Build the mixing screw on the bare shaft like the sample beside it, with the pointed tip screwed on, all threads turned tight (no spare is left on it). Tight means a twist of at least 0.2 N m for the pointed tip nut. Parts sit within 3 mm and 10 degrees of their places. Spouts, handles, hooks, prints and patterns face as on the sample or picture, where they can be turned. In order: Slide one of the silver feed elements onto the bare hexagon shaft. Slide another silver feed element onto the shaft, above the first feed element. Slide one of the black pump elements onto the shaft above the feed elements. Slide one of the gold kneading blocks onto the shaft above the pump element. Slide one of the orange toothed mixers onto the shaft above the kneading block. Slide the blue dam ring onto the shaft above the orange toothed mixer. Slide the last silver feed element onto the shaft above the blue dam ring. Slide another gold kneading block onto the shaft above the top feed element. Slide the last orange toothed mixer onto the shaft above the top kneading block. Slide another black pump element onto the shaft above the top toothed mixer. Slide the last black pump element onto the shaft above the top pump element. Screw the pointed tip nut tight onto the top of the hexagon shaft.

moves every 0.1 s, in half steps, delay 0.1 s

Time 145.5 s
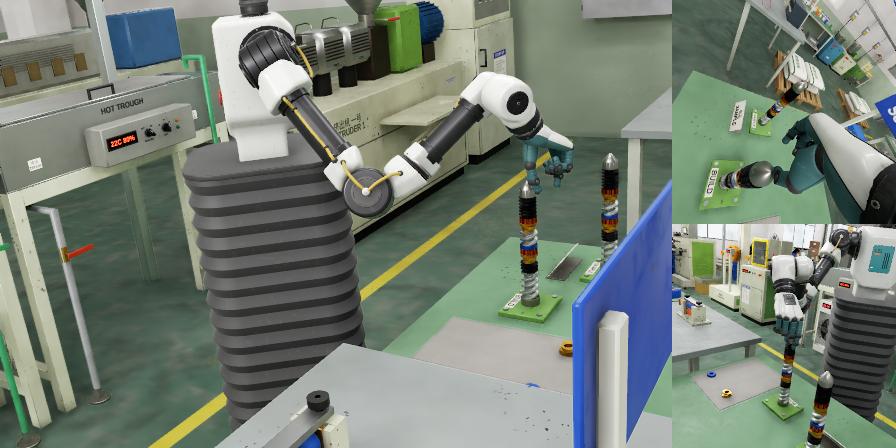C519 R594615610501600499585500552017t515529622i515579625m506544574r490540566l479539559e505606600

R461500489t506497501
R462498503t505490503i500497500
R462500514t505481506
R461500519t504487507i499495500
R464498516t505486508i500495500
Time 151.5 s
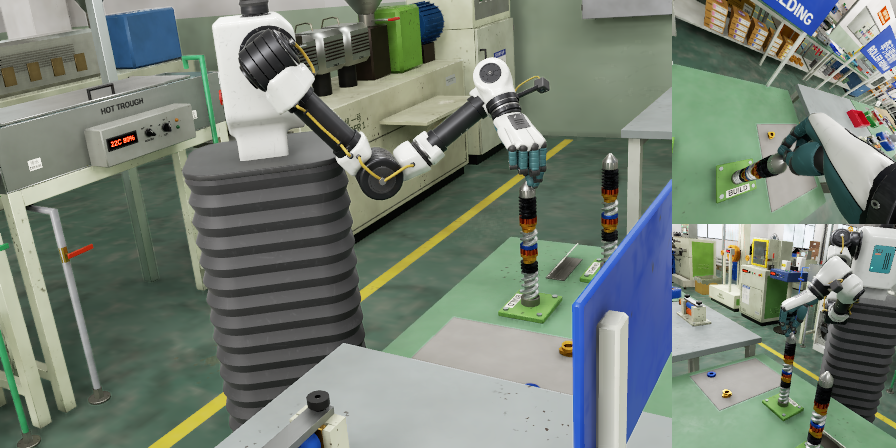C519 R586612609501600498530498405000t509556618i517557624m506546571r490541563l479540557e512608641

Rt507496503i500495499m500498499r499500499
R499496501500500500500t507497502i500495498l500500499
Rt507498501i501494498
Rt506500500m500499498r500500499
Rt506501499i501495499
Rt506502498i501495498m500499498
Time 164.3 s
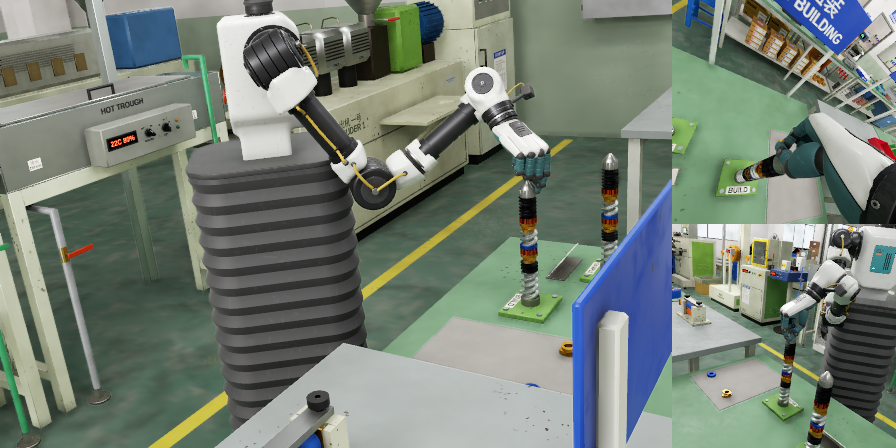C519 R587616610501600500554499416000t526556615i517555624m506545562r490543556l478542551e506612638

hold
Rt495514490i506467479
Rt495512491i506468481r500501499
Rt494505496i504475488m500501498r500501498l500501499
Rt493498499i502482493l500501498
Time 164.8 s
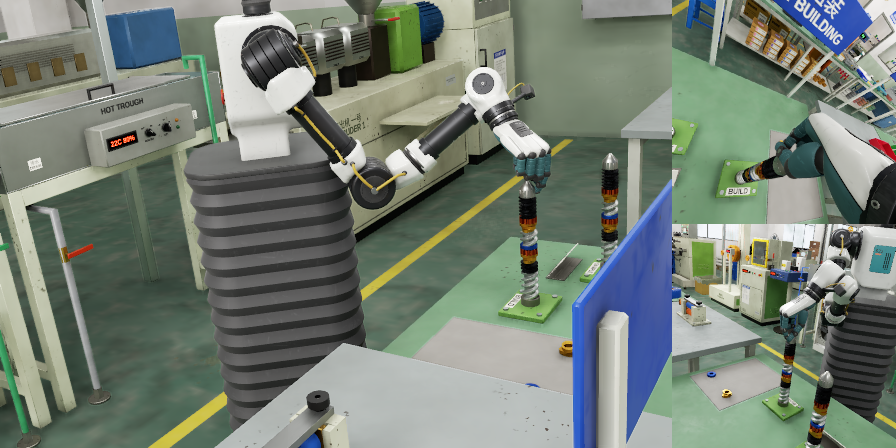C519 R587616609502600500555499416000t527556615i517554624m506545562r490544555l478542550e506612638

R497496503500500500500t492492503i500490498m500501497r499501498
Rt490486505i496498501r499501498l500501498
Rt488485505i493504502m500500501r499500500l500500501
Rm500498504r500499503l501499503
Rt495492503i499500500m500498506r500498504l501498504
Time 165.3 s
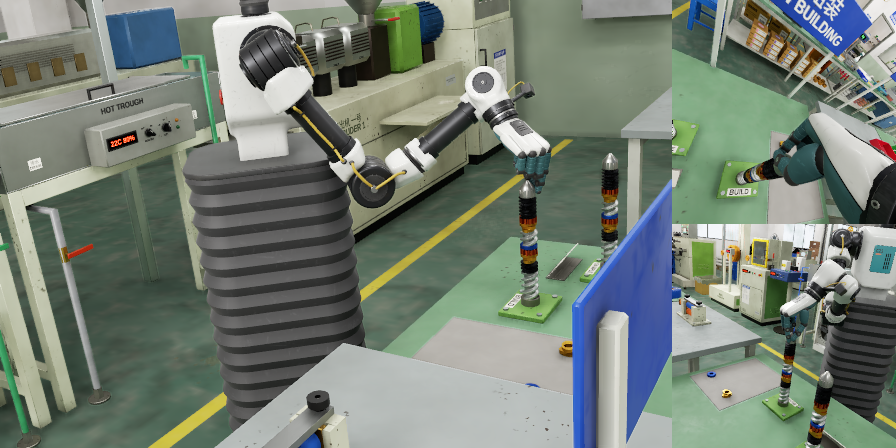C519 R588615610503600500555499416000t522543618i516556627m506546561r490544555l478543550e507612638

Rt495495502m500498505r500498504l501498504
R497496500500500500500t494496503i499498499m500499504r500499503l501499503
Rt494497503i500498499m500500503
R496498502i500498499r500500502
Rl500500501
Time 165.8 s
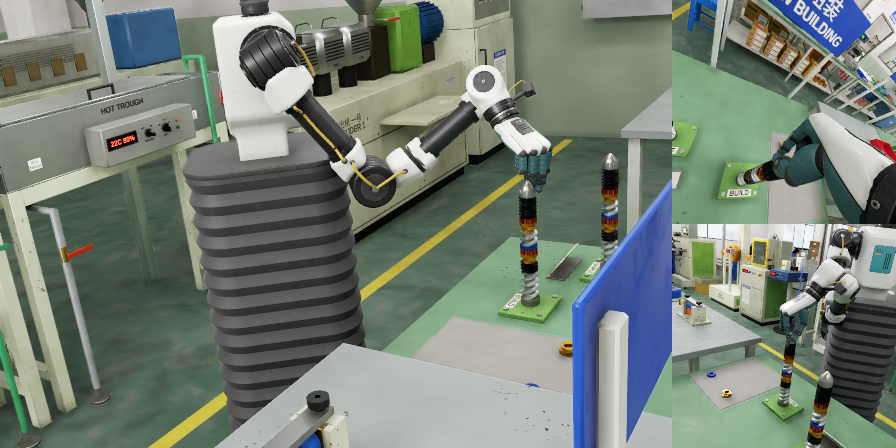C519 R588615610503600501555499416000t521541621i516554626m506544568r490542560l478541554e507611638

Rt495499502i500499499
hold
Rt495498502
R489504500t494491502i499506501m500500502r500499501l501500501
R483504501499502504500t494480502i498518501m500499504r500500502l501498503
Rt494473502i498524500m500499505r500500502l501499504
Rt491470503i499520500m500499504r500500502l500499504
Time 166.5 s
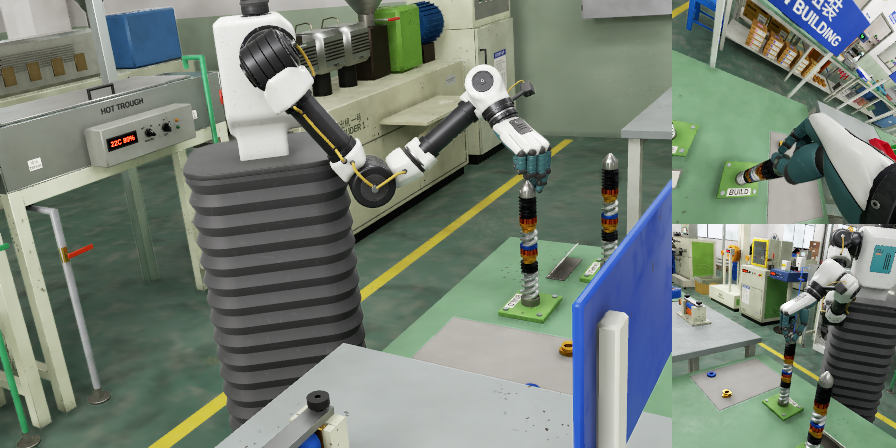C519 R587615610502600500554499416002t523537622i515564626m506544571r490541562l479539556e507612638

R492502500t492477501m500500502r500500502l500500502
Rt497492500m500500502r500500502l500500501
Rt500501500i501501499r500500502
hold
Rr500499501
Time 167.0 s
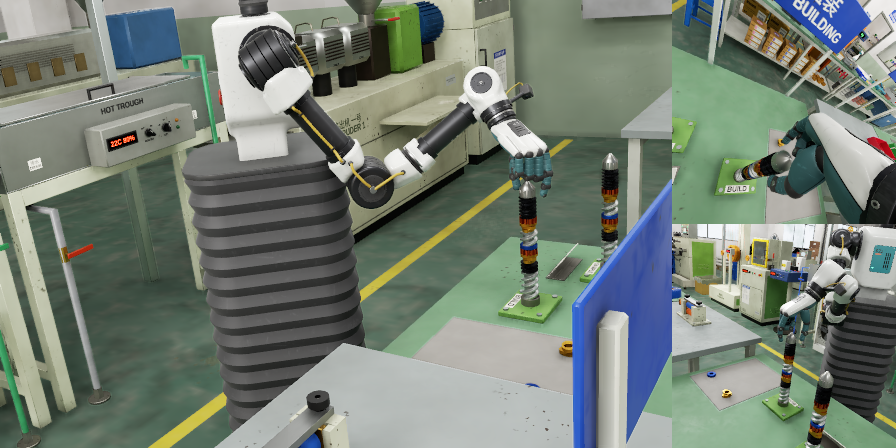C519 R586616609501600500554499416034t514513624i515579625m506543575r490541565l478539559e507612638

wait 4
R499496501500498500500
R497496503500490500500
R496496502499482499500
R496498502499472499500
R496498502500466500500
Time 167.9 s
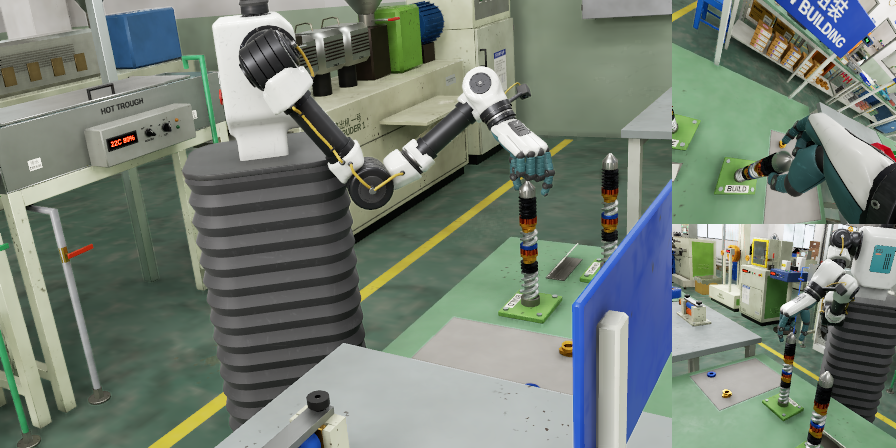C519 R586615610501600500559499420033t515514624i515580625m506543575r490540566l478539559e506613637

R496496502500462500500
R494496500500460500500
R494496503500460500500
R494496503500462500500
R494496503500462500500
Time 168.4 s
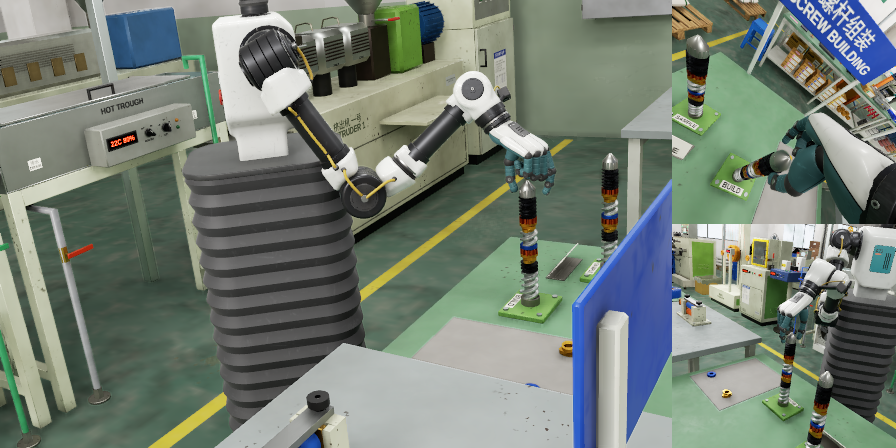C519 R585616610501600500585499447033t515514624i515580625m506543575r490540566l478539559e501616629

R496496502500462500500
R496496502500460500500
R496498502500460500500
R496496502500460500500
R496496502500462500500
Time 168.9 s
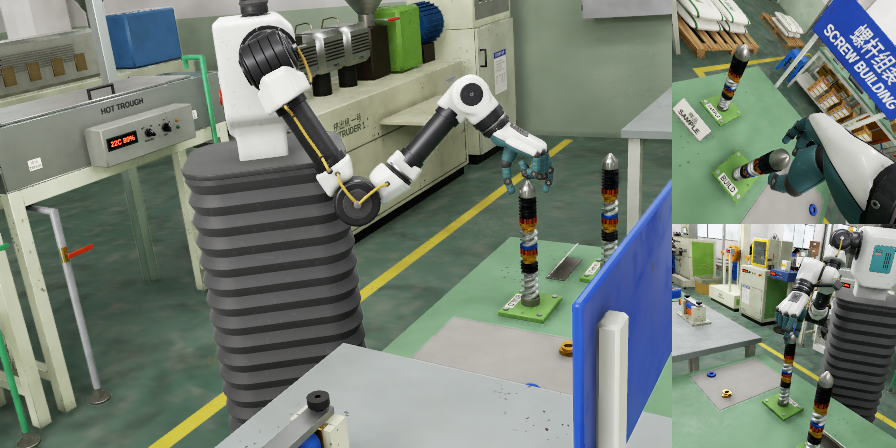C519 R585616610500600500598500479033t515514624i515580625m506543575r490540566l478539559e498616616

R496496502500462500500
R494496503500462500500
R494496503500460500500
R496498502500462500500
R496498502500462500500
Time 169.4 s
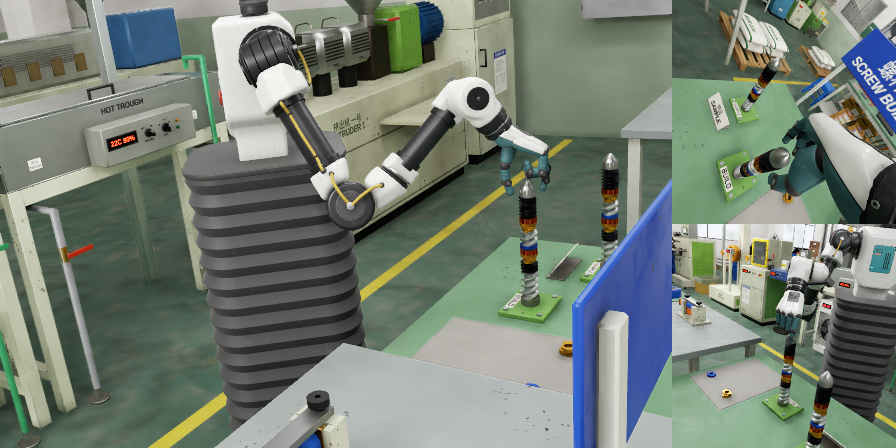C519 R584616610500600499599500511033t515514624i515580625m506543575r490540566l478539559e496614605

R496496502500462500500
R496496502500462500500
R497496503500464500500
R506496508501472499500
R513496512501482499500
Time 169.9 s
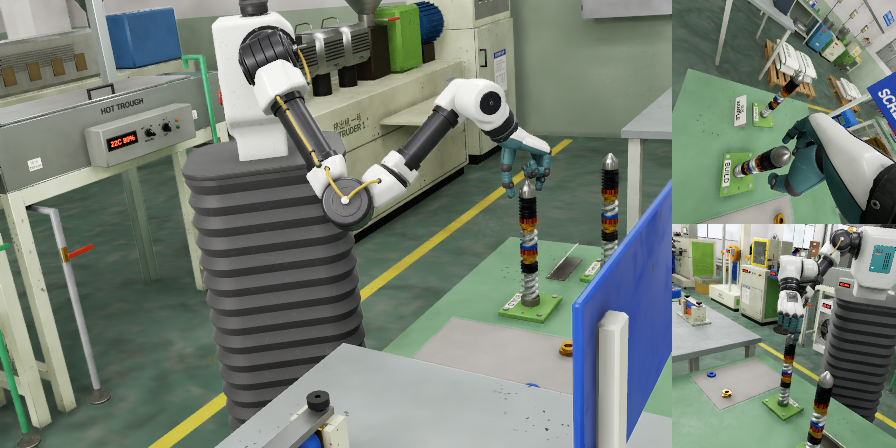C519 R583616609500600499590500543033t515514624i515580625m506543575r490540566l478539559e495609593

hold
R503496506
hold
hold
hold
hold
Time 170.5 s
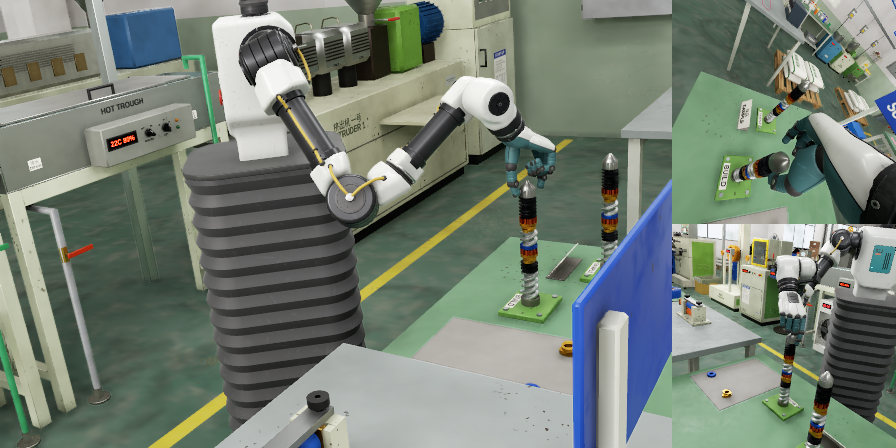C519 R585616611501600500586500550033t515514624i515580625m506543575r490540566l478539559e497608594

R500496506
R500496511
R501496514
R501498514
R501498514
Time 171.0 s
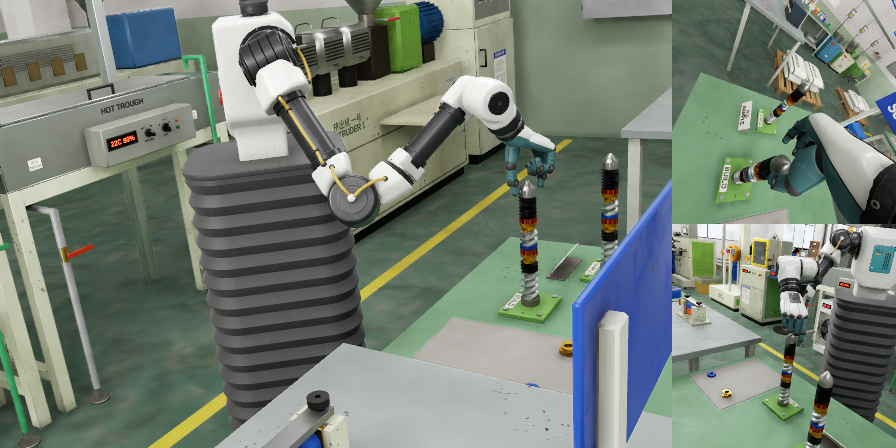C519 R586616613501600500586500550033t515514624i515580625m506543575r490540566l478539559e498609597

R502496513
R505496513
R505496513
R505496513
R506496511t500502500
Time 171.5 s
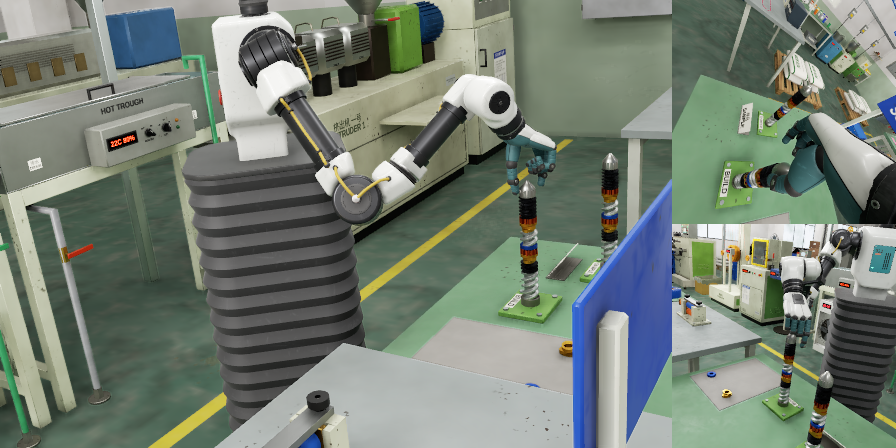C519 R587616615501600500586500550034t515512624i515580625m506543575r490540566l478539559e500610600

R509498511t500503500
R509498511t499504500
R509496508t498504500
R510496507t498505499
R512498505t497504499
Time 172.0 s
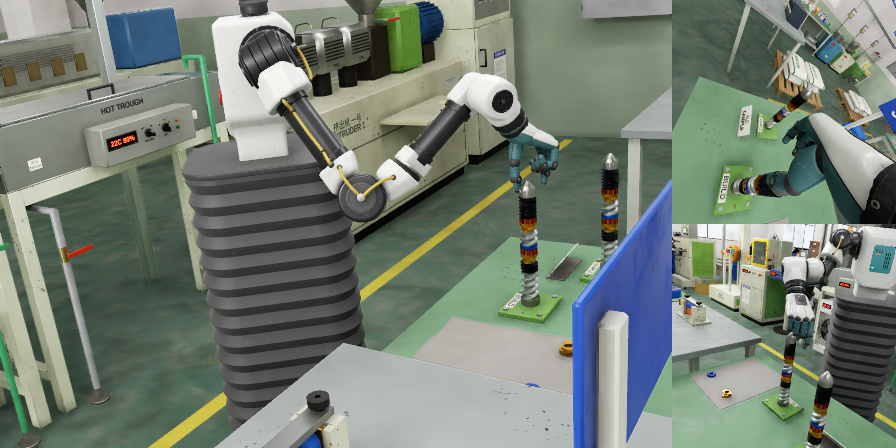C519 R589615618501600500587500550032t517514625i515580625m506543575r490540566l478539559e503610605

R511498502
R511496500t496502500
R511496497t494501500
R510498495
R510498493t491501500
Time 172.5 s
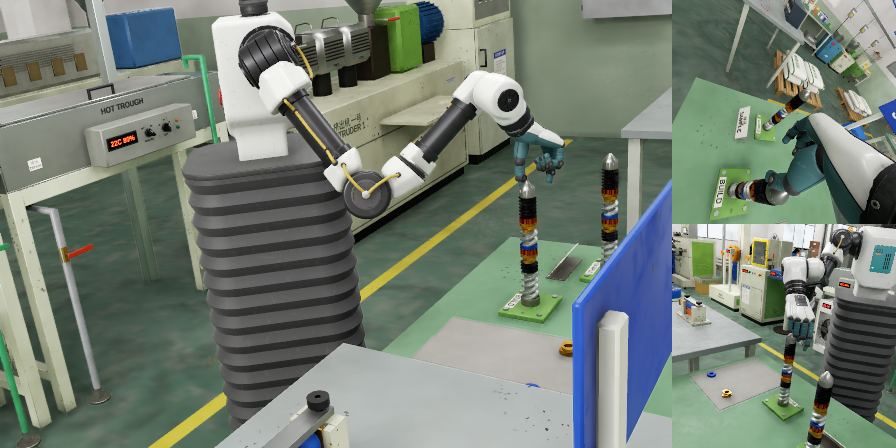C519 R592615618500600500587500550032t520515624i515580625m506543575r490540566l478539559e505609606

R512498490t489502499
R511500488t488500499
R506500484t487497499
R501500484t490493500
R498500485t494491500
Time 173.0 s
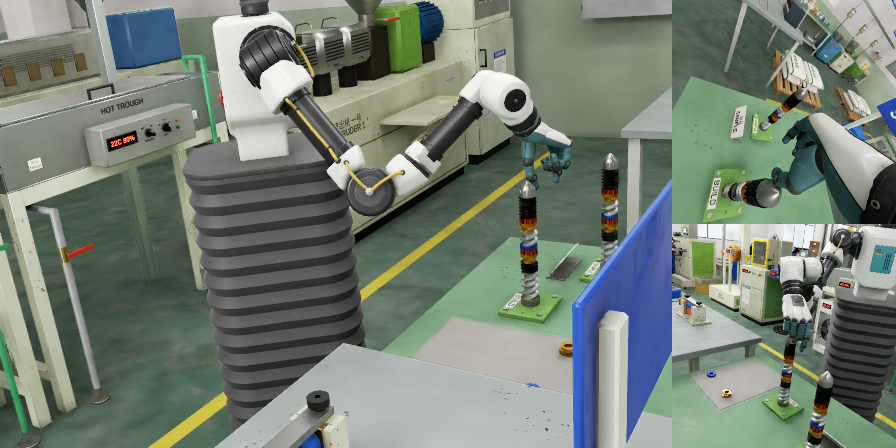C519 R595615616501600500587499550024t511522623i515580625m506543575r490540566l478539559e506608606

R494500486t497489501
R491500489t501488501
R490500491t504488501
R488500492t506488501
R486500492t508487501
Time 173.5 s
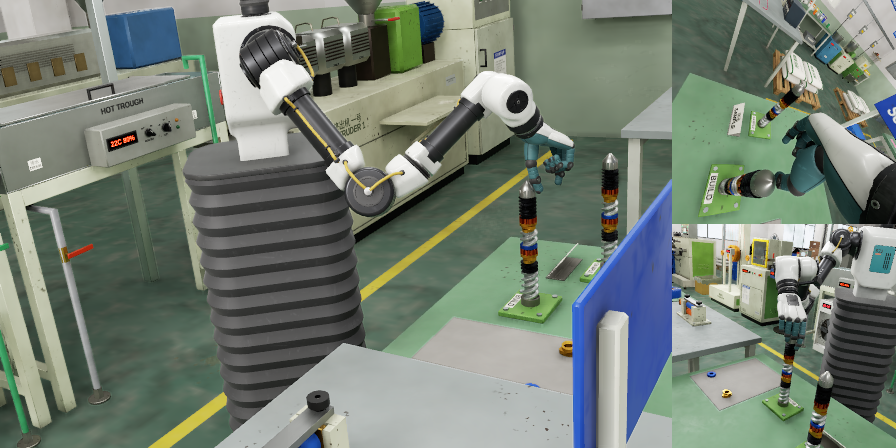C519 R595615612501600499586499550029t506518623i515580625m506543575r490540566l478539559e506607602

R483500495t510489501
R481500496t511490501
R483498501t512494501
R483498503t511499501
R486496506t509504501
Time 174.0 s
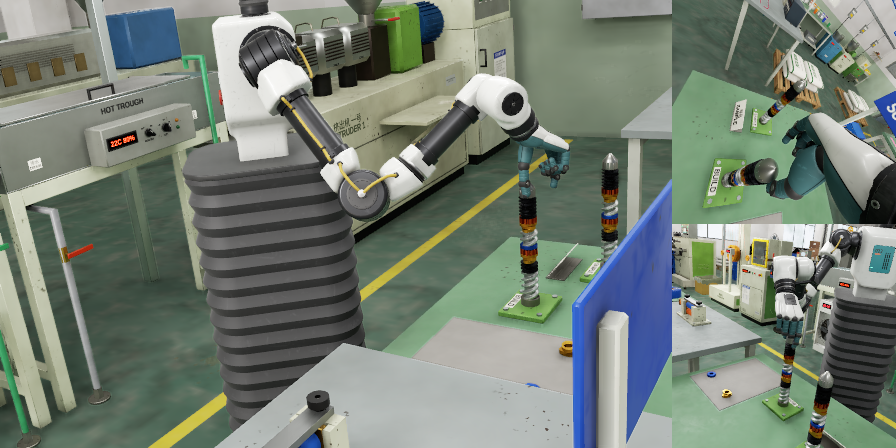C519 R591616610501600499586500551043t514504624i515580625m506543575r490540566l478539559e503607598

R486498506t507507501
R487498505t503509500
R489498506t500510500
R489496509t499510499
R489496512t498510499
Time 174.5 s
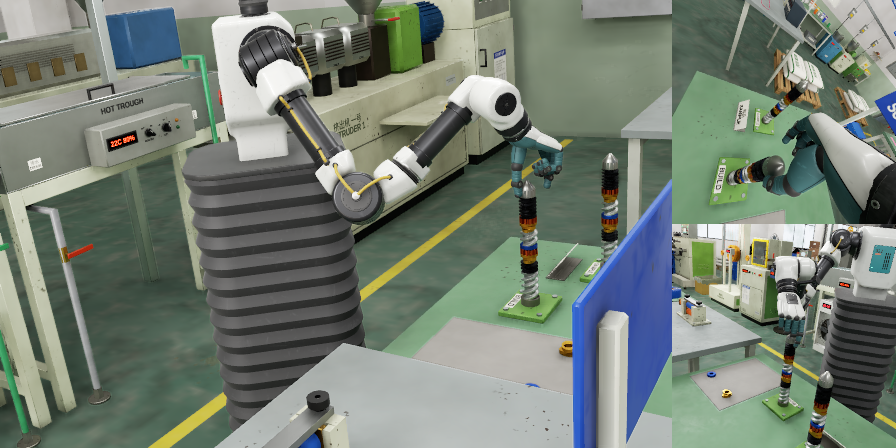C519 R588616611501600499586500550037t519509625i515580625m506543575r490540566l478539559e500608597

R492496514t499509499
R496496516t499509499
R496498516
R499498516t498508500
R501498514t497507500
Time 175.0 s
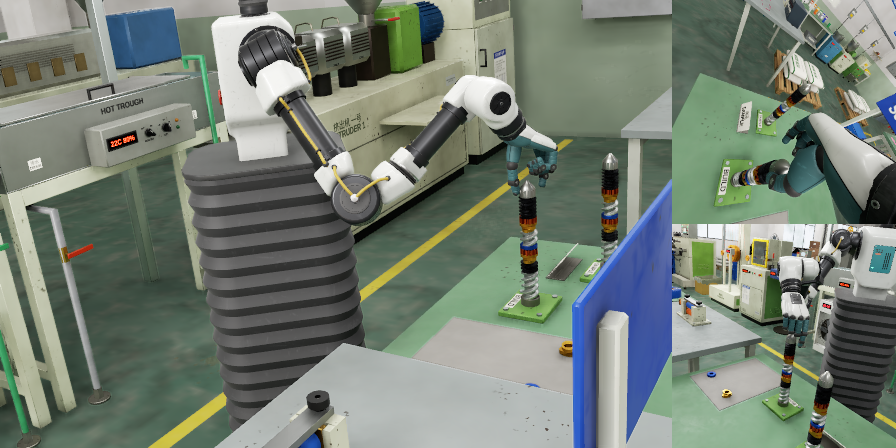C519 R587616614501600500586500550032t518514624i515580625m506543575r490540566l478539559e499609599

R503496514
R506496514
R509496514t497507499
R509498511
R509496508t496503499
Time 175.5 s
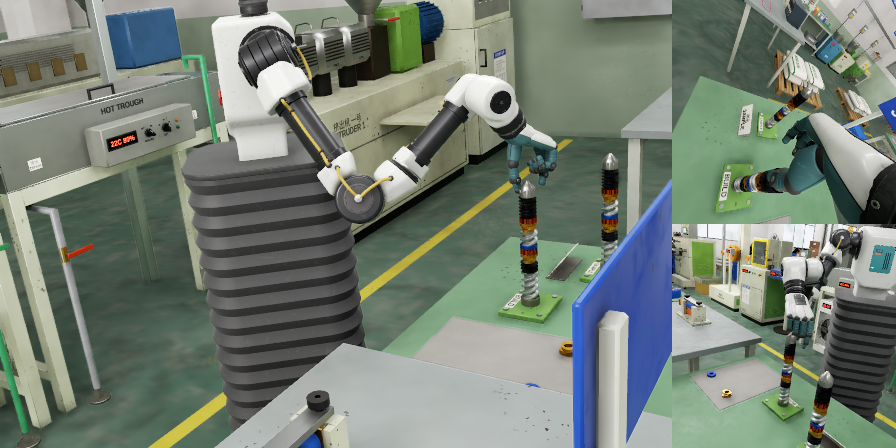C519 R588616617501600500587500550028t517519624i515580625m506543575r490540566l478539559e501610604

R510496507t496500500
R510496504t496499500
R511498502t495499500
R511498500t495498500
R513498498t494497500
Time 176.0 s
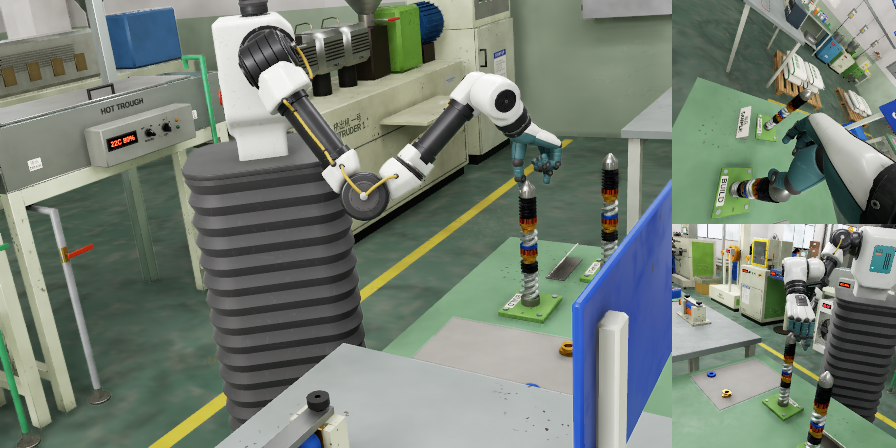C519 R591616618500600500587500550029t518517624i515580625m506543575r490540566l478539559e504610606

R513498495t493498500
R511498491t492498500
R508500488t491497499
R508498486t490495499
R505500486t490493499
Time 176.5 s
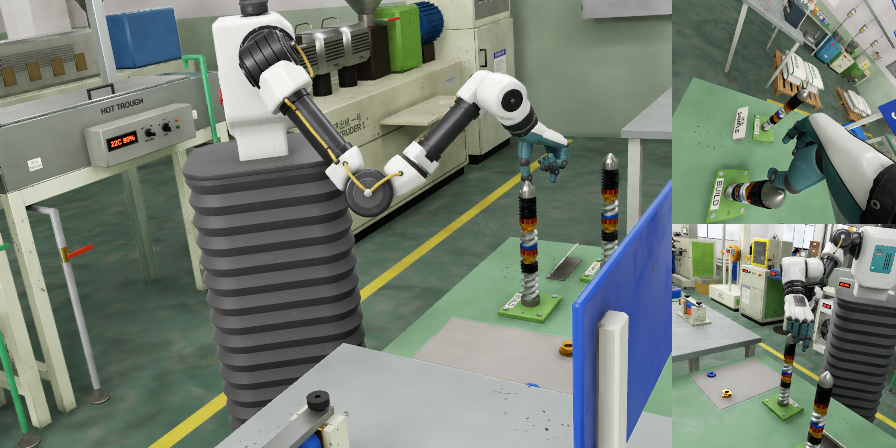C519 R593615617501600500587499550026t518520624i515580625m506543575r490540566l478539559e506609606

R501500484t491490500
R498500485t493488500
R494500486t496486500
R491502486t498484501
R488502489t502485501
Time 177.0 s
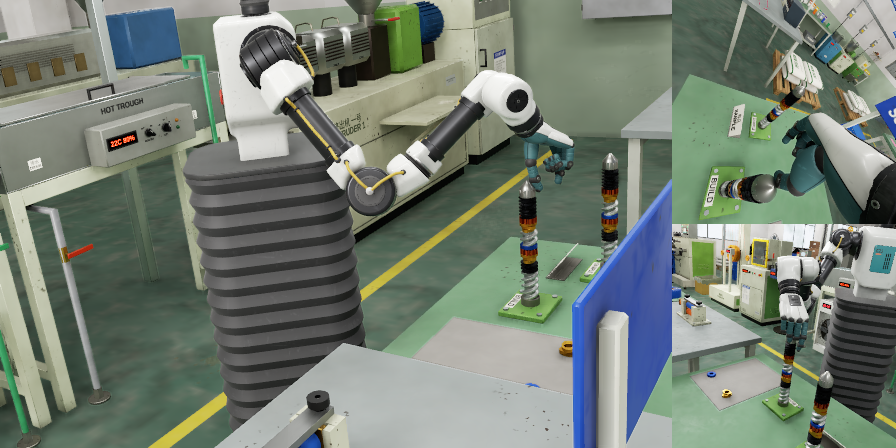C519 R595615614501600500586499550026t507520623i515580625m506543575r490540566l478539559e506607603

R487502488t504483501
R484502491t507484501
R484500494t509486501
R484498499t511493501
R486498501t510499501
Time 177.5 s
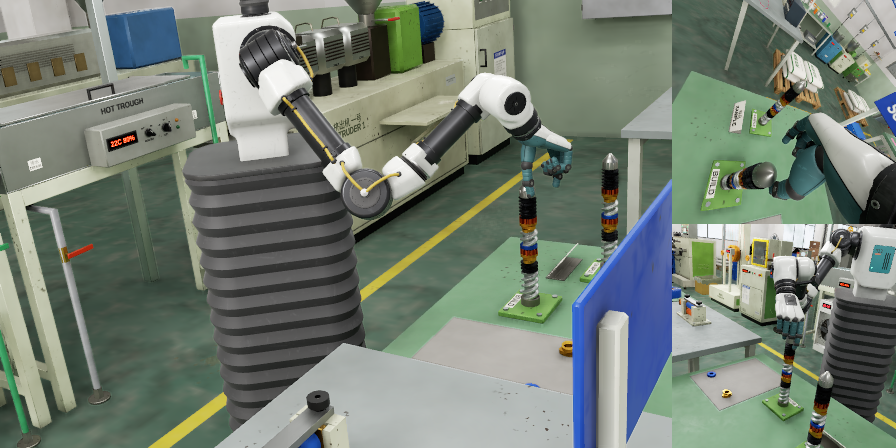C519 R593616610501600499586500550043t510503624i515580625m506543575r490540566l478539559e504607600

R487498502t508504501
R487496502t506507500
R486496503t503510500
R487496505t502511500
R489496506t500511500
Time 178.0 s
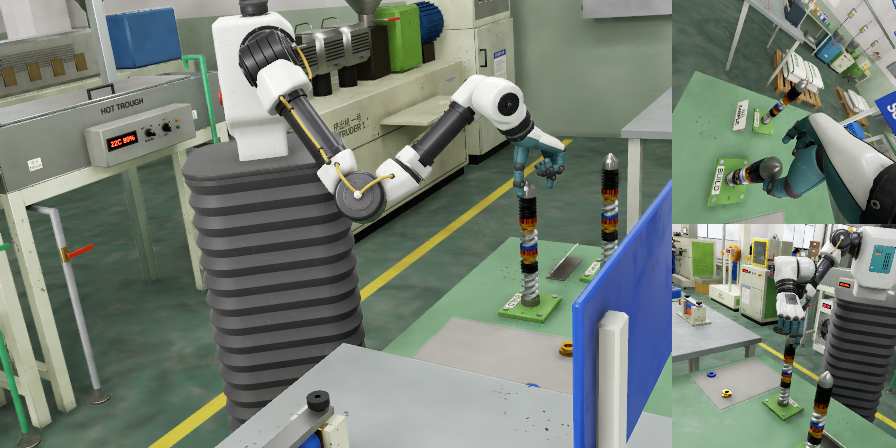C519 R589616611501600500586500550041t518506624i515580625m506543575r490540566l478539559e501607597

R489496509t500511500
R489496512t500510499
R492496514t500510499
R496498516
R498498517t502510499
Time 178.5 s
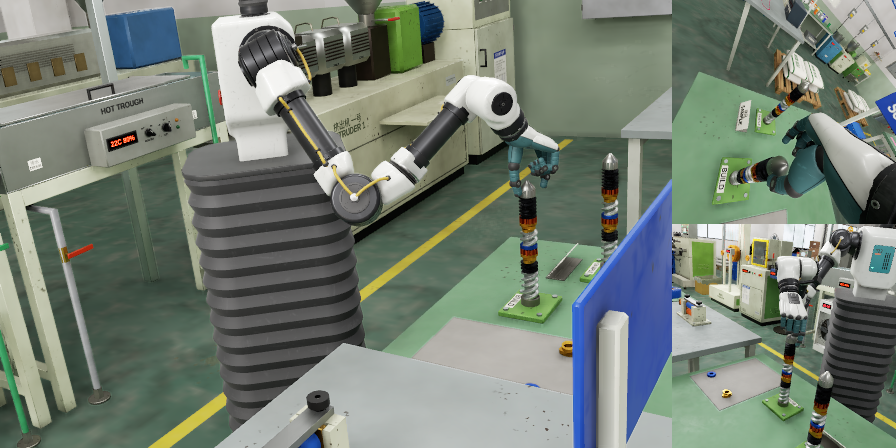C519 R587616612501600499586500550035t515511624i515580625m506543575r490540566l478539559e499608597

R499496516
R501496514t499509500
R503496514
R506496514t498506500
R508498512t497505499
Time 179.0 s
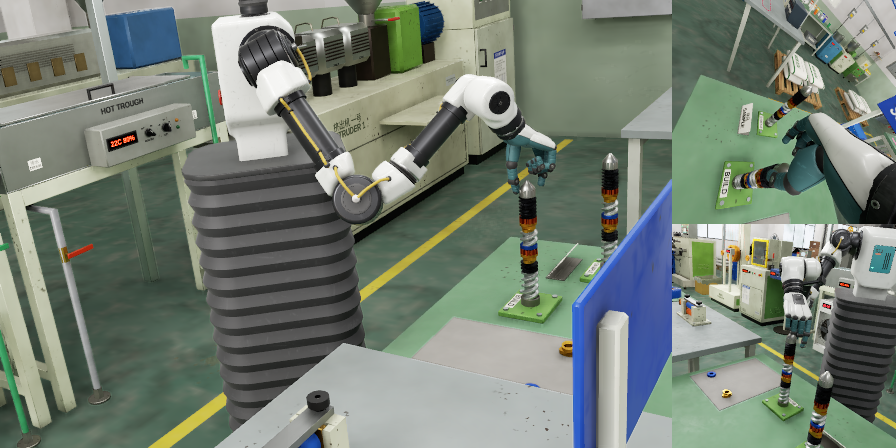C519 R587616616501600500586499550028t518519624i515580625m506543575r490540566l478539559e500610602

R509498511t496502499
R509498508t496500500
R510496507t495498500
R510496504t495498500
R510496504t495498500
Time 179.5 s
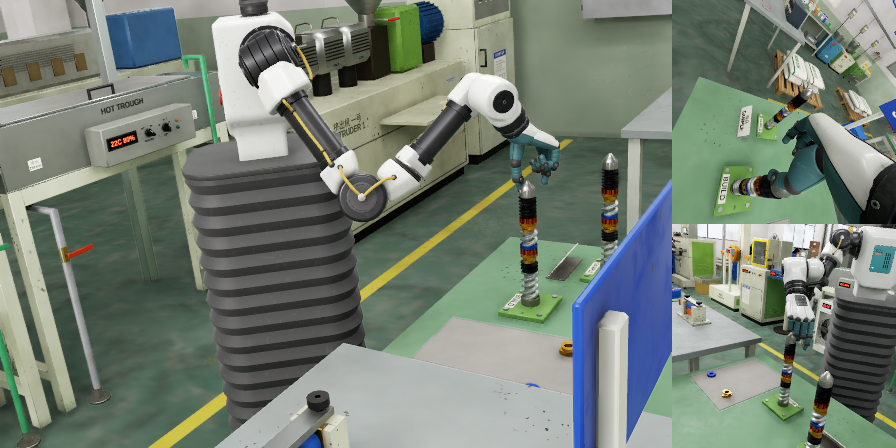C519 R589616618501600500587500550029t517517624i515580625m506543575r490540566l478539559e502610605

R513496501
R514498499t494500500
R514498497
R511498491t492501499
R511498488t490502499
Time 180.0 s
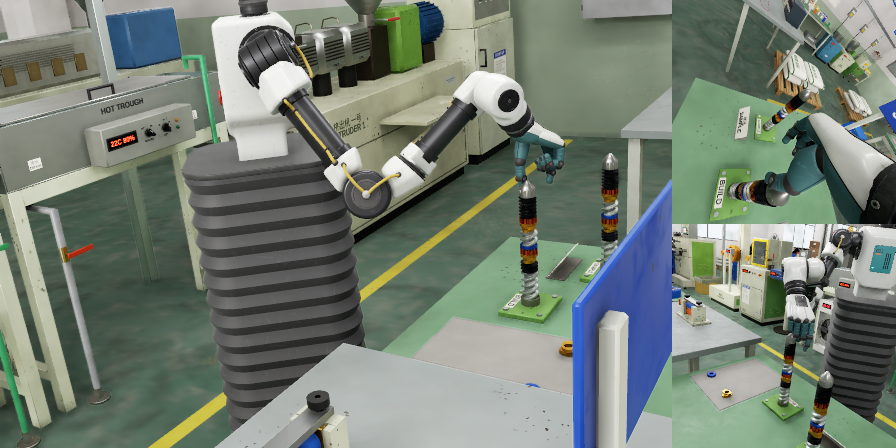C519 R592616618500600500587500550034t521513625i515580625m506543575r490540566l478539559e505609607

R512498487t488503499
R511498485t485504499
R500498503t483505499
Rt481505499
Rt480505498
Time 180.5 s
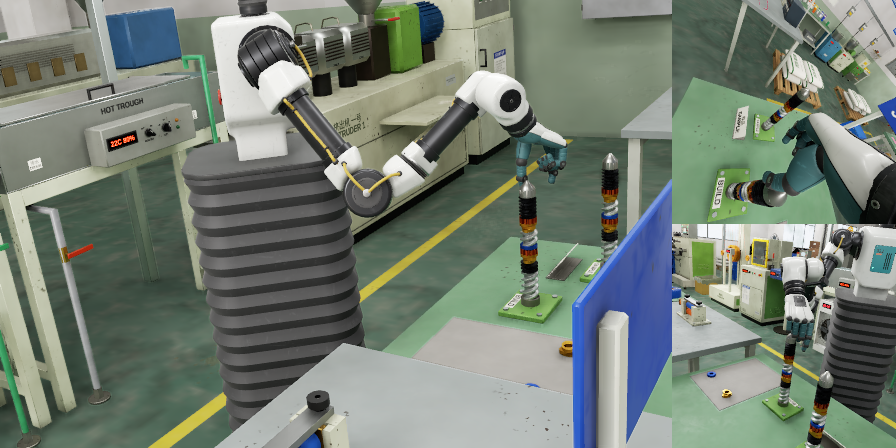C519 R592616618500600500587500549034t520512625i515580625m506543575r490540566l478539559e505609607

Rt482506497
Rt481506497
Rt481507497
R503498503t481507498
R498498514
R486498515t483508498
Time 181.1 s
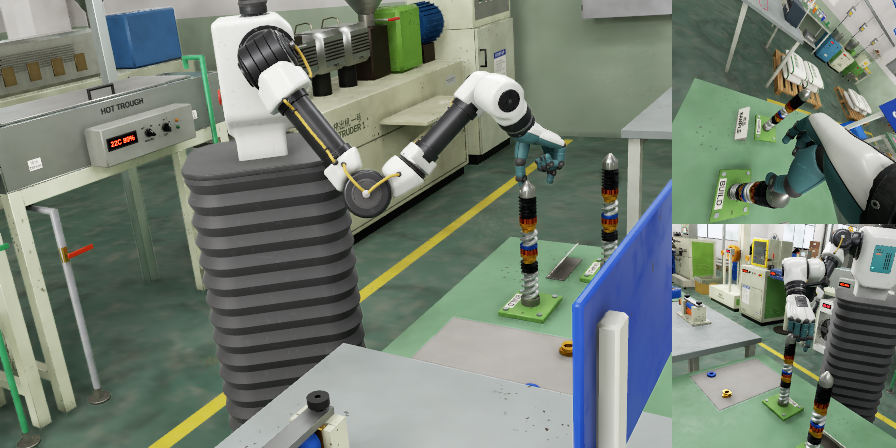C519 R592616619500600500587500549034t517512624i515580625m506543575r490540566l478539559e505609608

R468500503t492500499
R460498485t497498500
R463498469t502491501
R473498456t503487503i500497501
R485500443499500501500t500483503i500497500
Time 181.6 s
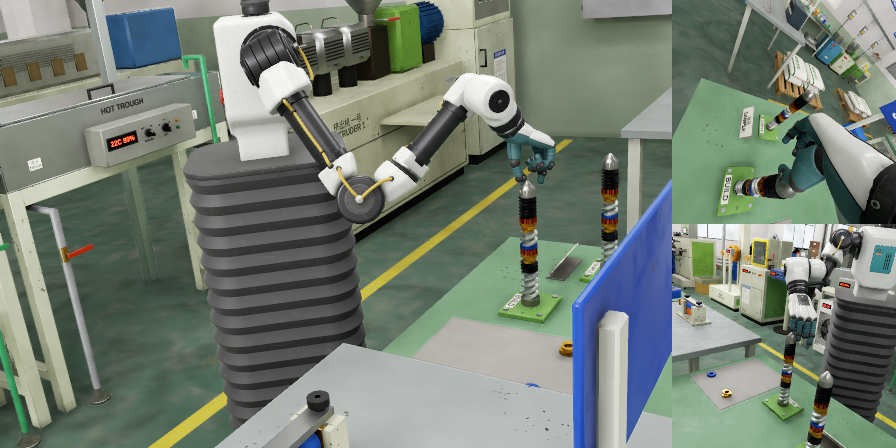C519 R587616618501600500586499550015t508532621i515580625m506543575r490540566l478539559e500611603

R494500448t500495503i500495500
R499498469t500499500i500495500
Ri499495500
Ri500495500
Rt501499500i500495500
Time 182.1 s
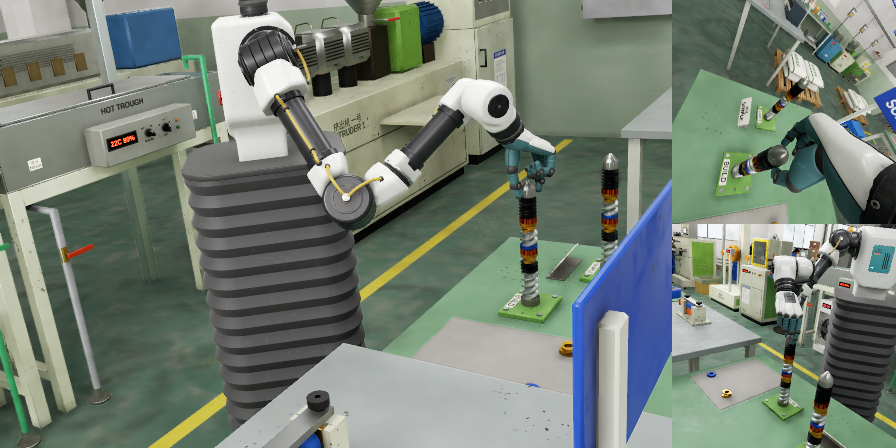C519 R584616608501600500586500550022t514522624i515573626m506543575r490540566l478539559e496607591

Ri500495500
Ri500495500
Ri500495500
Ri500495500
Rt501501500i500499500
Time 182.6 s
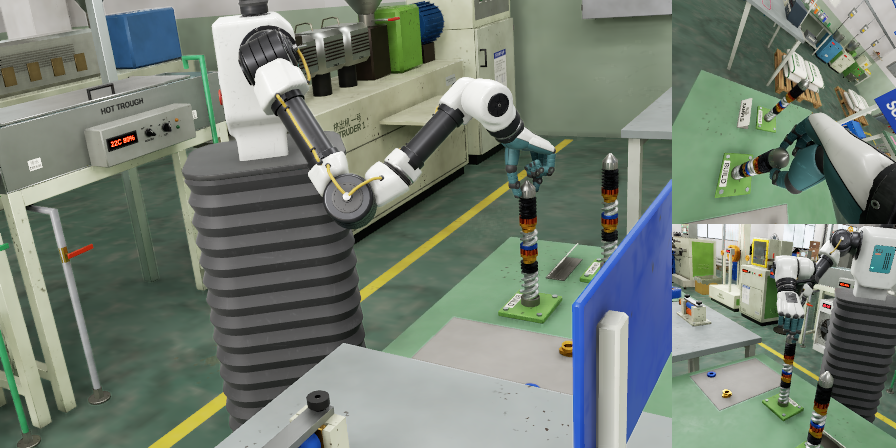C519 R585616609501600500586500550019t515521624i515566626m506543575r490540566l478539559e496607592

Rt502515497i502486496m500500498r500500499l501500499
Rt503530491i505472488m500500497r500500497l501500497
R496496502500508500500t504540483i507461479m500500497
R496496502500524500500i508462479m500500497r500500497
R497496500500534500500t505539483i508461479m500500497r500500497l501500498
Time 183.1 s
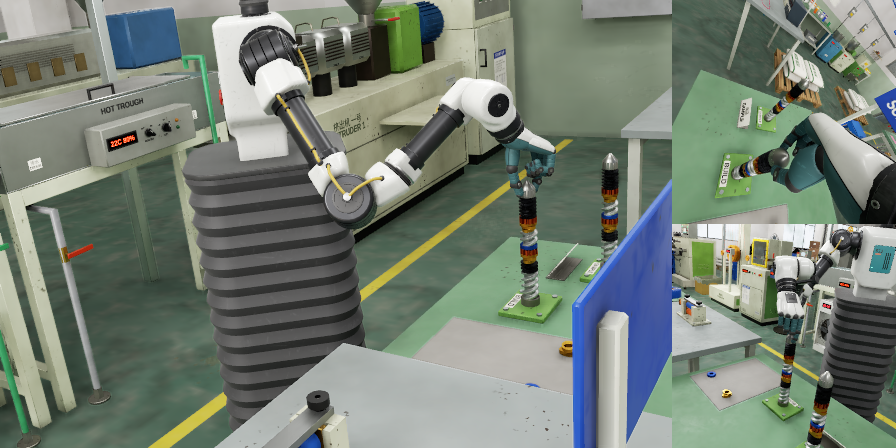C519 R585616610500600500587500549013t515526623i515564625m506543572r490540563l479539557e496607592

R499496501500538500500t507539483m500500497l501501498
R499496501497540500500m500500497r500500497l501501498
R497496500497540500500i507461478m500500497l500500498
R499496499500534500500t513539482m500500497r500501497l500500498
R499496499500524500500
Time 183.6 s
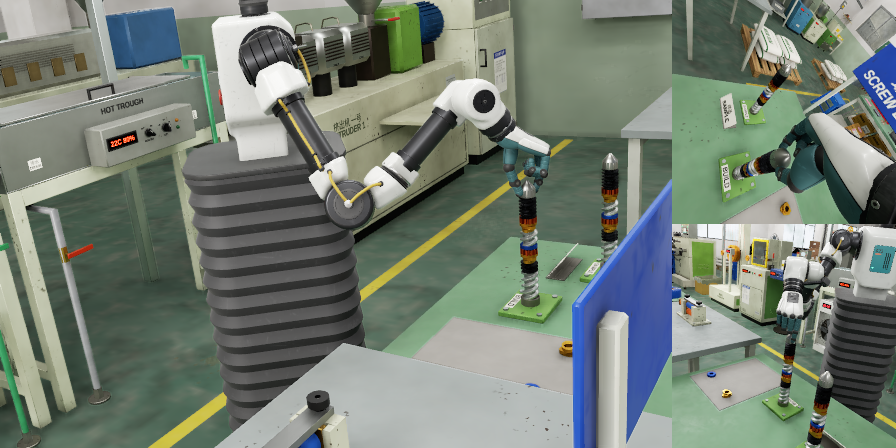C519 R584616610500600500599500516011t507527623i517563625m506543567r490540559l479540554e495613604

R497496497497516500500t517539482i506462479m500500497r500501498l500501498
R497496500500500500500
Rt519539482m500501498r500501498
hold
Rt520539482m500501499l500501499
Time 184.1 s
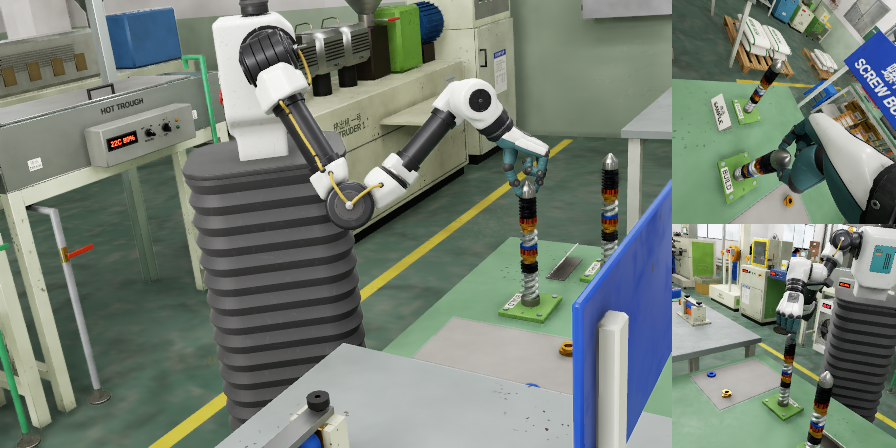C519 R585616610500600501599499510011t506527623i517563625m506544564r490541557l479541552e495613605

hold
Rt520539483i506463480r499501500
Rt510519495i501481493r500501500
Rt499500500i500501500r500499500l500499501
Rt500498500i501502500r500499500
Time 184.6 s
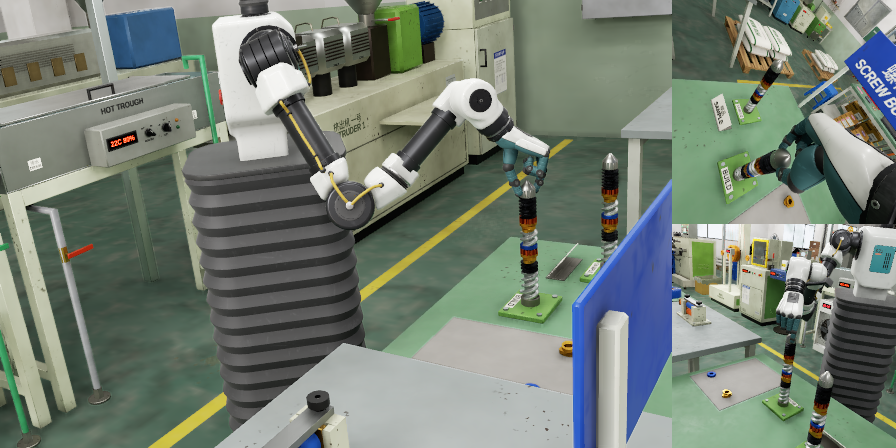C519 R585616610500600501599500511013t506526623i517563625m506545563r490543556l478542551e496613605

Rt500496500i501504500
Rt504493500i500507500m500499504r500499502l500500502
Rt507494501i498508500m500499506r500499503
Rt507497501m500500506r500499507l501499505
Rt505499501i498503500m500500506l501499503
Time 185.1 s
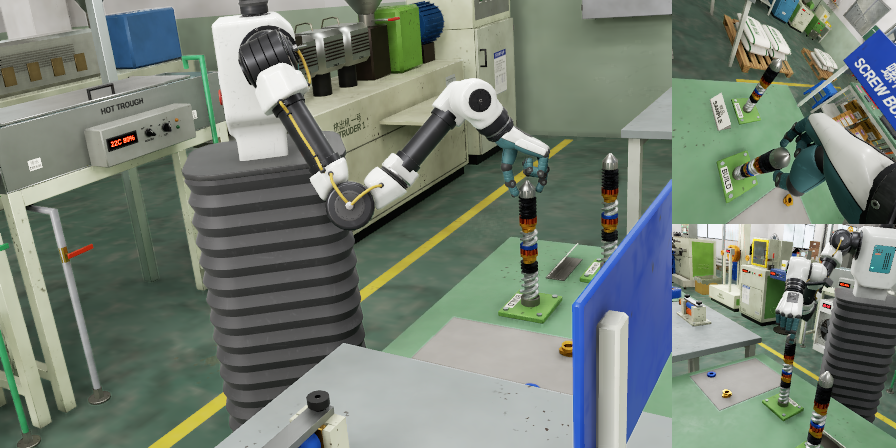C519 R584616610500600500600500510024t511519624i517573625m506543567r490541559l478541553e496613605

R497482503t503495500i499506500m500500506
R494462500t502495500r500500503l500500502
R481442482
R460434461r500500502
R449442453l500500502
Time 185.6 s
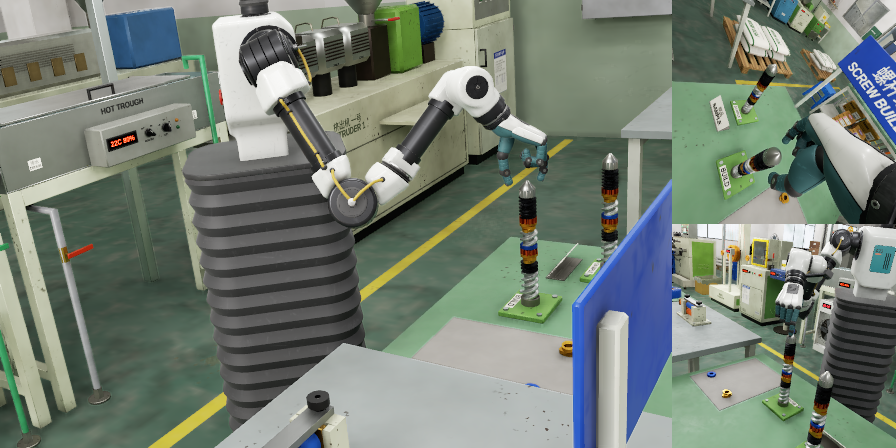C519 R581606606500600500600500510032t515514624i515579625m506544574r490540565l478540558e496609595

R453458459r500500501
R469476477
hold
Rl501499501
hold
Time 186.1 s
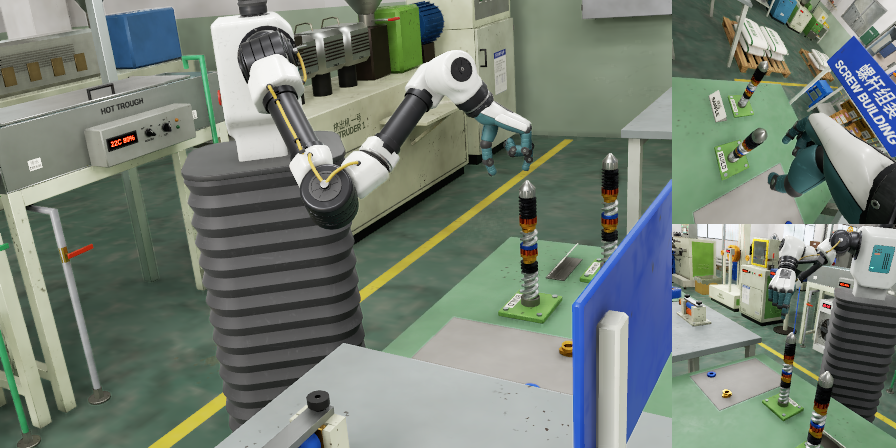C519 R574601600500600500600500510033t515514624i515579625m506544574r490540566l478540559e487598575

hold
hold
R499496501
R499496501
hold
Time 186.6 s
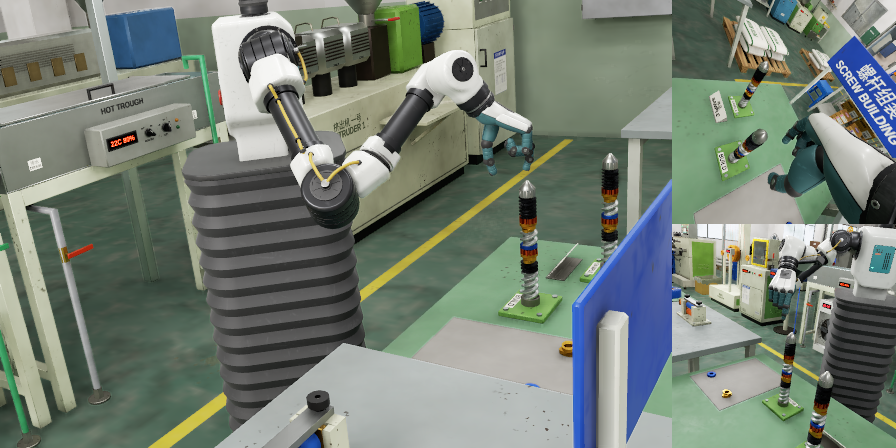C519 R574601600500600501600500510033t515514624i515579625m506544574r490540566l479539560e487598575

hold
hold
hold
hold
hold
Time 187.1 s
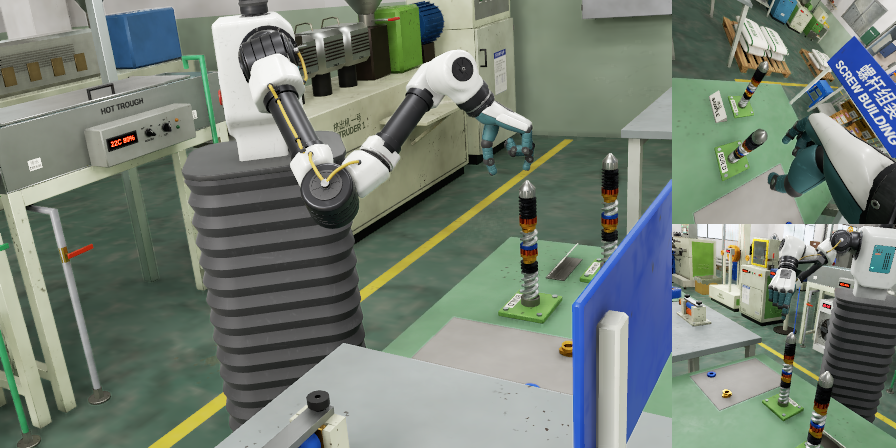C519 R574601600500600500600500510033t515514624i515579625m506544574r490540566l479539560e487598575

hold
hold
hold
hold
hold
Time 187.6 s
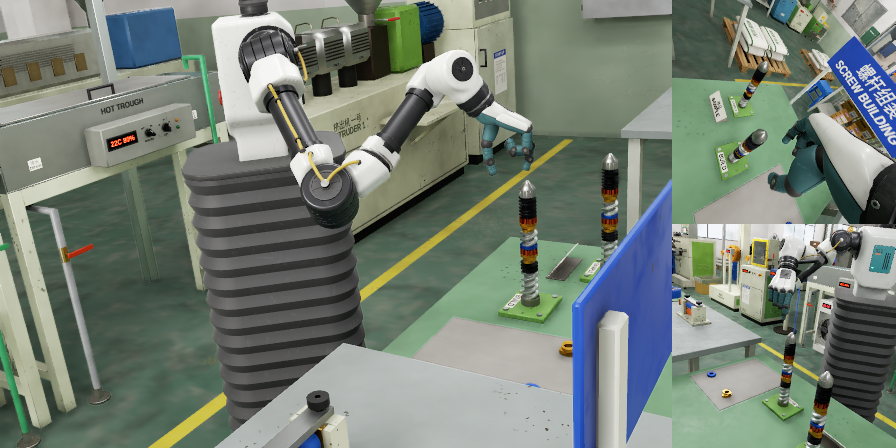C519 R574601600500600500600500510033t515514624i515579625m506544574r490540566l479539560e487598575

done
